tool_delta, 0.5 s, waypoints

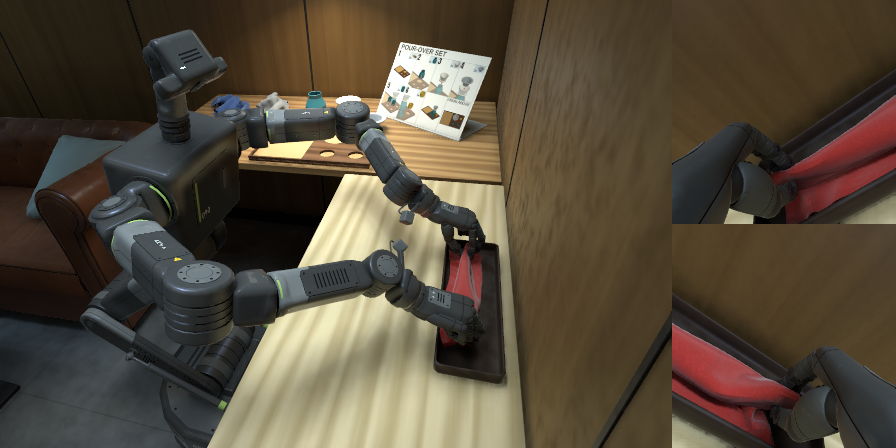R 199 662 525, 31 95 -4, 91 -31 -26, 3, tips 15 37 124, 24 54 126, 6 57 125, -10 41 59, -22 41 53. L 267 661 765, 29 95 -13, -91 31 26, 5, tips 15 -37 124, 24 -55 127, 7 -58 125, -10 -42 59, -22 -41 53. Base. Camera 696, -4 59 81, 100 7 0

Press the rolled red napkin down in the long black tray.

R496510498500500500541t500480500i500522499m500520500r500499507l501498506 L496491498500500500540t500521500i500480499m499481500r500502507l501502506 B500500500
